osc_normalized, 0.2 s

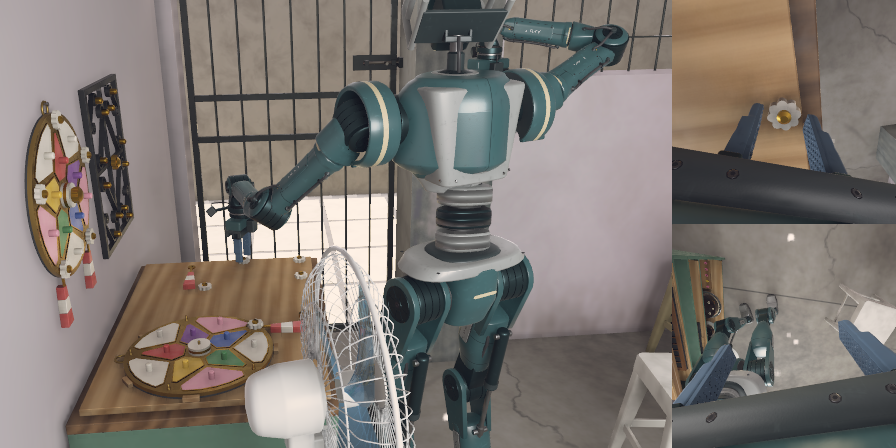R 285 -304 455, 0 0 -100, 0 -100 0, 110. L 525 352 39, 1 0 -100, 72 -69 0, 44. Base. Camera -1118 867 753, 84 -42 -34, -45 -89 -1

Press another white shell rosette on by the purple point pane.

[0.000, 0.000, 0.000, 0.000, 0.000, 0.000, -1.00, 0.001, 0.002, -0.042, 0.000, 0.000, 0.000, 0.20, 0.000, 0.000, 0.000]
